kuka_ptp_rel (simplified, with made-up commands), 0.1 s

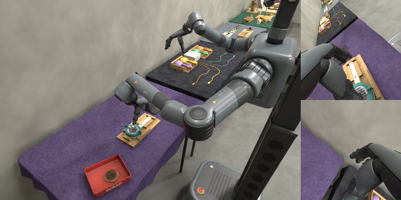R joints 42 50 -28 124 43 -98 54, 572 -166 335, 0 0 -100, 100 0 0, 96, tips 17 -13 122, 29 106 124, 6 107 125, -18 107 121. L joints 24 74 -26 99 112 -78 -73, 498 328 159, 0 0 -100, 3 100 0, 96, tips 17 13 122, 29 -106 123, 6 -107 125, -13 -40 67. Torso joints 676. Camera 55 984 825, 42 -70 -58, -85 -53 2

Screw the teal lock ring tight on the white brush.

END
